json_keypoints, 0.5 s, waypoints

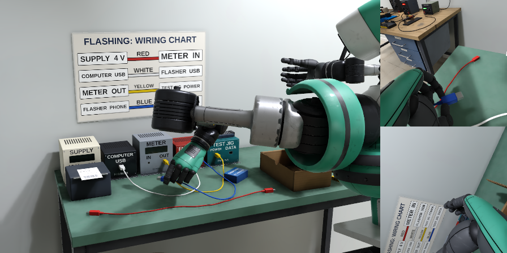R 503 5 377, 61 79 11, 75 -53 -39, 96, tips 15 -12 123, 21 106 124, 4 106 125, -13 107 122, -28 104 102. L 463 403 62, 29 36 -88, 75 -66 -2, 3, tips 18 -33 107, 18 -59 109, 6 -45 62, -10 -43 56, -22 -42 50. Base. Camera -652 767 527, 90 -35 -25, -36 -93 0
{"right": {"points": [429.7, -88.8, 363.9, 459.0, 36.2, 399.4, 546.4, -25.3, 354.4], "thumb": [14.9, -12.0, 123.1], "index": [21.1, 105.6, 124.2], "middle": [3.9, 106.3, 125.3], "ring": [-12.6, 106.7, 121.6], "little": [-28.1, 104.4, 102.2]}, "left": {"points": [427.5, 359.9, 168.4, 471.6, 395.8, 62.1, 454.0, 411.2, 62.5], "thumb": [18.1, -33.4, 106.8], "index": [18.4, -58.6, 108.7], "middle": [6.3, -45.1, 61.6], "ring": [-10.3, -43.2, 55.6], "little": [-22.1, -42.4, 50.3]}, "base": [0.0, 0.0, 0.000]}

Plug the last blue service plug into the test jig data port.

{"right": {"points": [429.6, -89.1, 364.0, 458.9, 35.9, 399.6, 546.3, -25.6, 354.6]}, "left": {"points": [452.5, 264.4, 176.5, 506.2, 282.0, 70.2, 497.7, 300.0, 70.7], "thumb": [19.2, -44.3, 100.8], "index": [21.1, -46.6, 100.6], "middle": [6.3, -45.6, 62.2], "ring": [-10.5, -43.3, 55.7], "little": [-21.7, -42.4, 50.3]}, "base": [-0.1, -0.3, 0.000]}
